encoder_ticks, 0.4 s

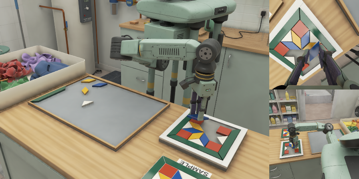R joints -9 113 -79 94 -65 98 140, 472 431 78, -1 -1 -100, -55 -83 1, 30. Torso joints 574. Base. Camera 1187 822 576, -62 -64 -46, -72 69 1
1950,3334,1144,3121,1304,3166,3646,30,574,0,0,2048

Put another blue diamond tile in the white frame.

1817,3320,1077,2975,1266,3154,3635,26,574,0,0,2048
